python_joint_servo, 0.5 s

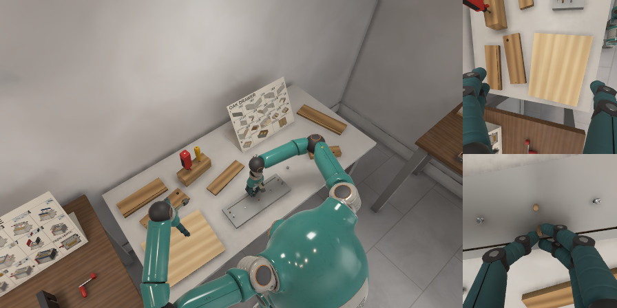R joints 89 51 -71 110 83 -85 -5, 433 -97 48, -4 2 -100, 13 99 2, 0, tips 0 -10 146, 12 9 148, -12 5 145. L joints 143 109 -97 117 116 -84 37, 420 331 336, 28 -23 -93, -96 -2 -28, 126, tips 0 80 143, 12 -79 144, -12 -79 144. Torso joints 431. Base. Camera -112 448 1403, 48 -36 -80, -61 -79 -2
right.servo_j([1.559, 0.898, -1.244, 1.920, 1.448, -1.490, -0.086])
right.gripper.move(0.000)
right.move_thumb(0.000, -0.010, 0.146)
right.move_index(0.012, 0.009, 0.148)
right.move_middle(-0.012, 0.005, 0.145)
left.servo_j([2.502, 1.910, -1.702, 2.038, 2.029, -1.462, 0.642])
left.gripper.move(0.126)
left.move_thumb(0.000, 0.080, 0.143)
left.move_index(0.012, -0.079, 0.144)
left.move_middle(-0.012, -0.079, 0.144)
torso.move(0.431)
base.move(0.000, 0.000, 0.000)

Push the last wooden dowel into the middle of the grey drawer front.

right.gripper.move(0.016)
right.move_thumb(0.000, -0.017, 0.146)
right.move_index(0.012, 0.017, 0.146)
right.move_middle(-0.012, 0.015, 0.146)
